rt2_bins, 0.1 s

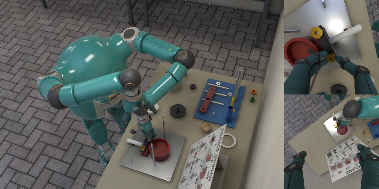R 501 -66 450, 0 0 -100, 0 100 0, 126, tips 0 -75 146, 12 74 147, -12 74 147. L 379 38 82, 4 5 -100, -100 -2 -4, 20, tips 0 19 145, 12 -18 147, -12 -17 147. Base. Camera 1136 -407 1463, -55 33 -77, 60 79 -10

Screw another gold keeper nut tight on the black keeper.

0 128 128 128 128 128 128 0 128 128 128 128 128 128 128 128 128 128 128 133 128 128 128 205 128 128 128 128 128 128 128 128 128 128 128 128
